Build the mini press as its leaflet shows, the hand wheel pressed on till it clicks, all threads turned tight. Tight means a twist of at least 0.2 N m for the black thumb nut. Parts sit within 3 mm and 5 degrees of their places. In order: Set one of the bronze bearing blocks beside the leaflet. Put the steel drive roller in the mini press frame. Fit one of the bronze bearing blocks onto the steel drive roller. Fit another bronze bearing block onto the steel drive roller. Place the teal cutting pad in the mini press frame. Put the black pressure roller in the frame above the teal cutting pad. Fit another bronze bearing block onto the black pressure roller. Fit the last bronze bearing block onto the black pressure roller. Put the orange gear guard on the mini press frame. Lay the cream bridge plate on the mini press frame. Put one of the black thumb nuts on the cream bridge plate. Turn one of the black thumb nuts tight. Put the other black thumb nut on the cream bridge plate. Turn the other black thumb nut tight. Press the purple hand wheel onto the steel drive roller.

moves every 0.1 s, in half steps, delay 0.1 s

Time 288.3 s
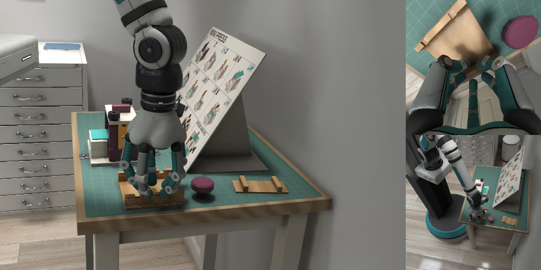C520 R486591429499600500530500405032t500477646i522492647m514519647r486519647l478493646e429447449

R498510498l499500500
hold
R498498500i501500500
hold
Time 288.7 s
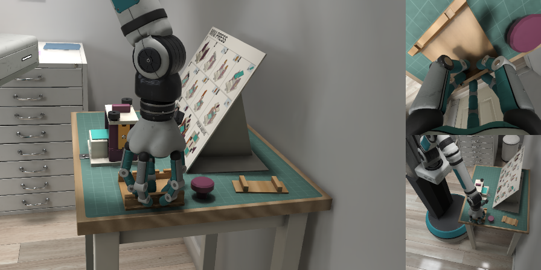C520 R486593429500600500530500405032t500477646i523492647m514519647r486519647l477493646e430448448

Rt500501500i498501500m499498500r501499500l501500500
R500500498500498500500t500504500i495502500m497496500r503496500l504501500
hold
Rt500504500i495502500m497496500r503496500l504502500
Rt500504500i495502500m496495500r504496500l504502500
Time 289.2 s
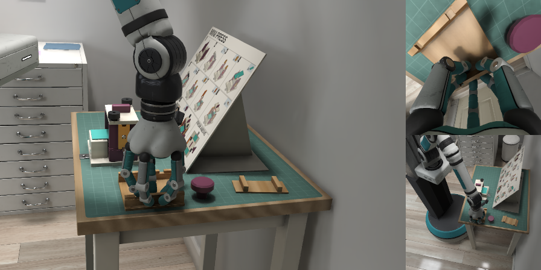C520 R486593428500600500531500405024t500480646i519494647m512516647r488516647l480493646e430448448

Rt500504500i495502499r504495499l504502500
Rt500504500i494503499m500499499r500499499l505502500
Rt500505500i494503499r499500499l505502500
Rt500505500i494503499l506503499
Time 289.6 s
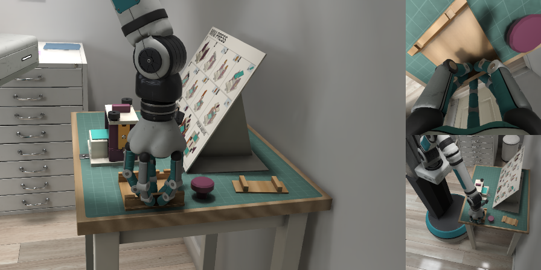C520 R486593428500600500531500405019t500485646i514494647m511516647r489516647l484494647e430448448

Rt500505500i494503499l506503499
Rt500505500i494503499l506503499
Rt500505500i494503499l506503499
Rt500506500i492504501l507503499
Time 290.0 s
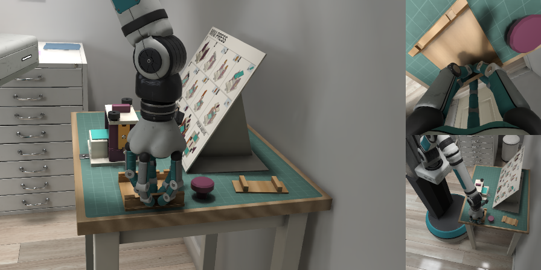C520 R486593428500600500531500405018t500490648i511496648m511517647r489517647l488495648e430448448

Rt500506499i491503500l508503500
Rt500504498i491503499m499497499r501497499l509503500
Rt500506496i491503492m497494497r503494497l508503494
Ri491503492
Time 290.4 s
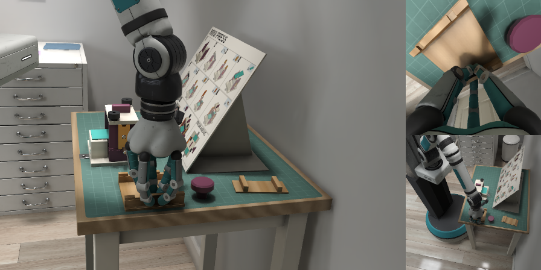C520 R486593428500600500531500405018t500490649i509497651m511517647r489517647l490497651e430448448

Rt500506496i492503492
hold
Ri492503495
R502496496500504498500l506503496
R506496494500510498500t500504497i493504495
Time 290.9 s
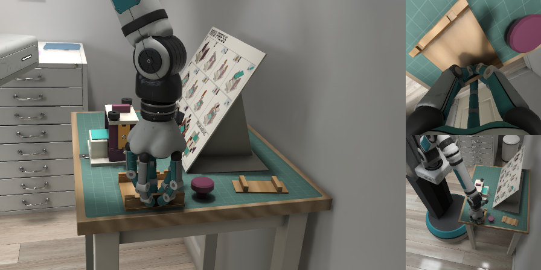C520 R486593428500600500531500405016t500492647i510497649m510517647r490517647l489497648e430448448

R510498492500516500500
R510500492502516500500
R510498492502516500500i493504496
R510498490500516500500
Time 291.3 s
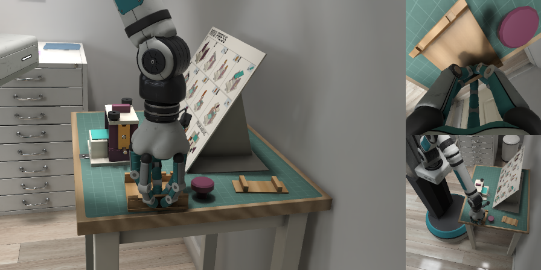C520 R489593427500600501520501402016t500491646i510497648m510517647r490517647l489497647e431449447

Ri494504496l505503497
R500498498500504500500t500503498
hold
hold
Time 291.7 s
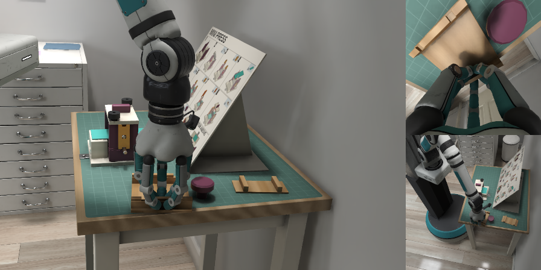C520 R490593426500600501514501401016t500491646i510497648m510517647r490517647l489497647e431450447

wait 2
Rt500502498i496504497l503503497
Rt500495500i504502499m500497499r500497499l497501499
Rt500486500i513499500m503501500r497501500l489498500
Rt500484500i516498500m504502500r496502500l486498500
Ri515498499m504502499r496502499l487497500
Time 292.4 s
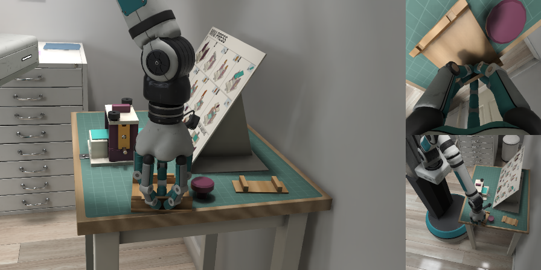C520 R490593426500600500514500401024t500483646i516496647m511518647r489518647l484496647e431450447

Rt500495500i510497499m503502499
Ri503498499m501501500r499501500l497498500
Ri499499500l501499500
Ri497500500
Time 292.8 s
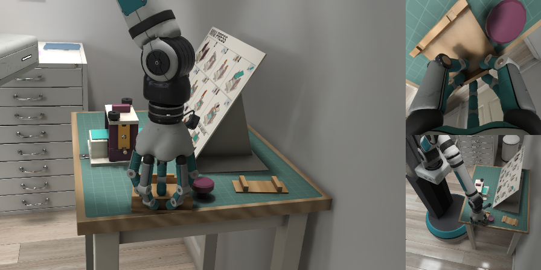C520 R490593426500600501514501401034t500475646i527493646m515520647r486520646l475493647e431450447

Rt500501500
Ri498500500
hold
hold
Rt500501501i499499500l501500500
Ri499499500
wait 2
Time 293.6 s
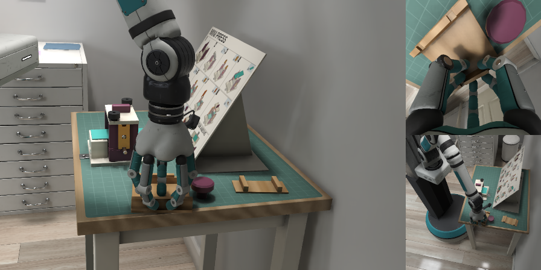C520 R490593426500600501514501401032t500476647i523492646m515520647r486520647l477493647e431450447

R498478500t500497500i502499500m501502500r498502500l497499500
R498460500500504500500t500493500i506498500m503505500r496505500l494498500
R502458500508522498500t500490500i509497500m505508500r495508500l491497500
R506468500516544497500t500490500i509497500m506508500r495508500l491497500
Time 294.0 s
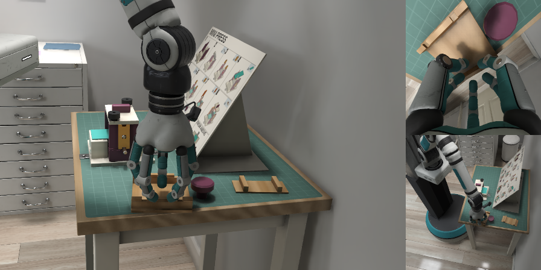C520 R490587426500600503507503400043t500470647i528491646m517523647r483524647l472491647e428447448

R512478500520556497500
R514484502522562499500
R516490505524564503500r499501500
R516492505526562505500
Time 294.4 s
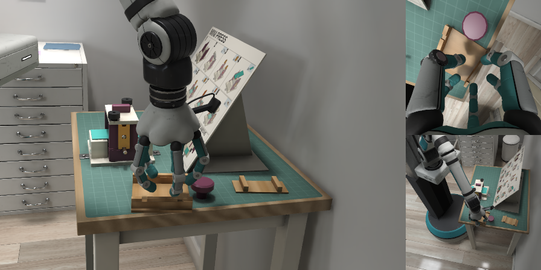C520 R493583427505598517463518409056t500464647i534489646m521529647r479529647l466489647e427447444

R518492505526562507500
R518494505526560509500
R518496505528560511500
R518496505530560513500
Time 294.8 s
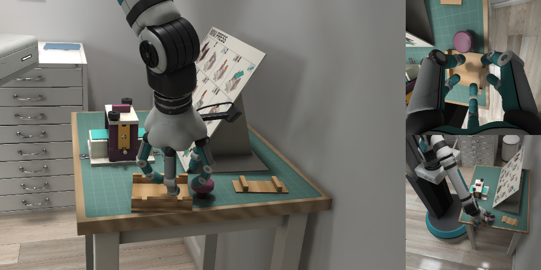C520 R498582429510594533425529440056t500464647i534489646m521529647r479529647l466489647e429450440

R518498505529558515500
R518498505529556517500
R516500507529556521500
R516500505531556523500
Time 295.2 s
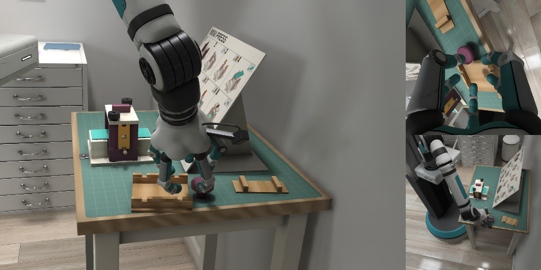C520 R502582430515587547404525484056t500464647i534489646m521529647r479529647l466489647e431454436

R516502505533554525500
R514502504531550525500
R510506508525540521500
R506512510519528517500
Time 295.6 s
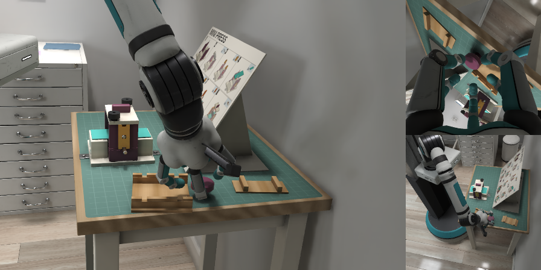C520 R505583432519578560403505524056t500464647i534489646m521529647r479529647l466489647e434460431

R502508508512514508500
hold
R498498500
hold
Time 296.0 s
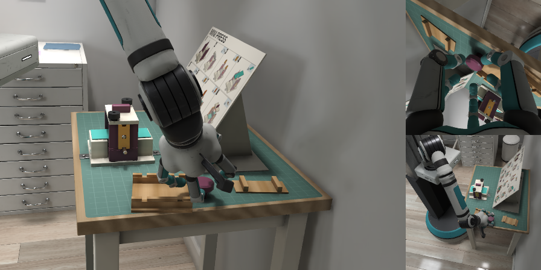C520 R506584433520576562405500530056t500464647i534489646m521529647r479529647l466489647e435461430

R498502502
R500510510498500500500
R501518518
R503522524
R505522522
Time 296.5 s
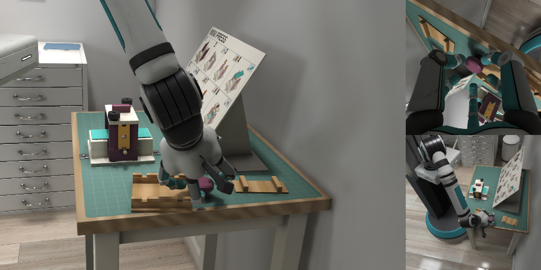C520 R506587435519576562405500530056t500464647i534489646m521529647r479529647l466489647e437463431

R505518518
R504514514
R502506510
hold
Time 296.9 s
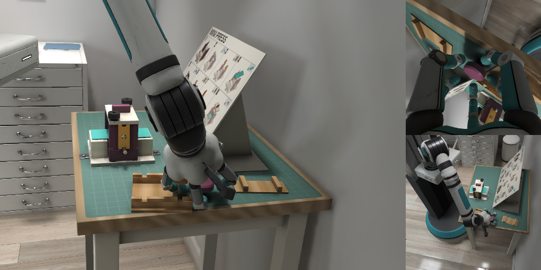C520 R508591439519576562405500530056t500464647i533489646m521529647r479529647l466489647e438465432

R498500500i502500501
hold
Ri503500501
hold
Rt500504500i499501501m498497500r502497500l503501500
R498502500t500508500i497502501m496494500r504494500l507502500
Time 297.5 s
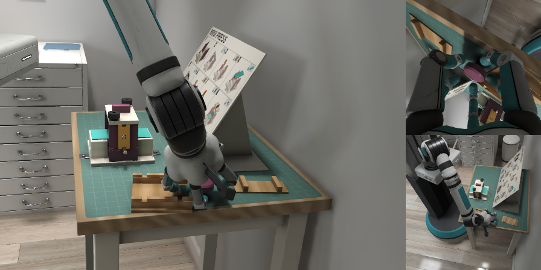C520 R508591439519576562405500530055t500464647i532489646m521529647r479529647l466489647e439465432

Rt500506500m494492500r503496500l505501500
R498502502502500500500t500506500i496502500m497496500r503496500l505501500
R500502502t500503500i496502500r503496500l505501500
Rt500504498i497501498m498497498r502497498l504501498
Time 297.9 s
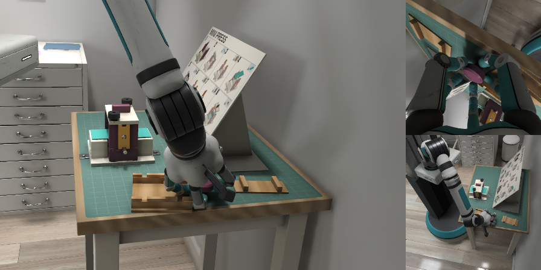C520 R508592439519576562405500530042t500471647i527491646m516524647r483524647l473491647e439465432

Rt500506497i494502497m496492496r505493496l507503496
Rt500509495i491503495m493489494r507490494l510503494
Rt500509496m494491495l508503496
Rm494492496r507492496l505501498
